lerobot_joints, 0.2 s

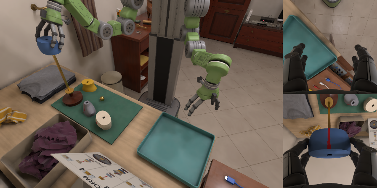R joints 21 26 58 66 119 159 13, 621 -371 399, 55 -7 -83, 13 99 0, 103, tips 19 -60 147, 18 58 147, -18 56 147, -18 -58 147. L joints 25 -9 80 43 119 149 43, 481 384 143, 0 0 -100, -64 77 0, 126, tips 18 74 147, 18 -74 147, -18 -74 147, -18 74 147. Torso joints 688. Base. Camera 1072 334 739, -65 -31 -69, -43 90 -1
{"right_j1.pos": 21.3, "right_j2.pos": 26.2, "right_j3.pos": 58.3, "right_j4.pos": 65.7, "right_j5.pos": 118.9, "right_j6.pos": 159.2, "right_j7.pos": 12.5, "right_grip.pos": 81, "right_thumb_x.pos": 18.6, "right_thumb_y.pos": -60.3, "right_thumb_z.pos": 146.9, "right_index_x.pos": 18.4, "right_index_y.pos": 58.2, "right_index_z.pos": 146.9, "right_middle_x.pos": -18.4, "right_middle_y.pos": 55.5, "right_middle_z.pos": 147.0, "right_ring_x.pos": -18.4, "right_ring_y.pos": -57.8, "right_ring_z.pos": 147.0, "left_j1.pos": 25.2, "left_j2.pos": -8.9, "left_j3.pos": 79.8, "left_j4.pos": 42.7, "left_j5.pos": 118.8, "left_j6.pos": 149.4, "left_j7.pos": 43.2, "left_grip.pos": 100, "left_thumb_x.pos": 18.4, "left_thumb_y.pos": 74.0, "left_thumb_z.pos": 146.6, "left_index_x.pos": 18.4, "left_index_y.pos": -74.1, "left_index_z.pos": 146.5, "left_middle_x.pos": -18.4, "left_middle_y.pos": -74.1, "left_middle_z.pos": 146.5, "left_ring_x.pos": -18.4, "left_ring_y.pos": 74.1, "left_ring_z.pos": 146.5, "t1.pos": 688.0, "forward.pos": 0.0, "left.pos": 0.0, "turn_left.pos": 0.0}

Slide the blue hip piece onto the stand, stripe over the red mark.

{"right_j1.pos": 21.0, "right_j2.pos": 24.9, "right_j3.pos": 58.5, "right_j4.pos": 65.4, "right_j5.pos": 119.1, "right_j6.pos": 158.1, "right_j7.pos": 13.5, "right_grip.pos": 69, "right_thumb_x.pos": 17.3, "right_thumb_y.pos": -45.2, "right_thumb_z.pos": 147.9, "right_index_x.pos": 19.4, "right_index_y.pos": 36.2, "right_index_z.pos": 147.9, "right_middle_x.pos": -17.4, "right_middle_y.pos": 33.4, "right_middle_z.pos": 147.0, "right_ring_x.pos": -17.4, "right_ring_y.pos": -34.8, "right_ring_z.pos": 148.0, "left_j1.pos": 25.2, "left_j2.pos": -9.0, "left_j3.pos": 79.5, "left_j4.pos": 42.9, "left_j5.pos": 119.0, "left_j6.pos": 149.1, "left_j7.pos": 43.4, "left_grip.pos": 100, "left_thumb_x.pos": 18.4, "left_thumb_y.pos": 74.0, "left_thumb_z.pos": 146.6, "left_index_x.pos": 18.4, "left_index_y.pos": -74.1, "left_index_z.pos": 146.5, "left_middle_x.pos": -18.4, "left_middle_y.pos": -74.1, "left_middle_z.pos": 146.5, "left_ring_x.pos": -18.4, "left_ring_y.pos": 74.1, "left_ring_z.pos": 146.5, "t1.pos": 689.7, "forward.pos": 0.2, "left.pos": 0.2, "turn_left.pos": 0.0}
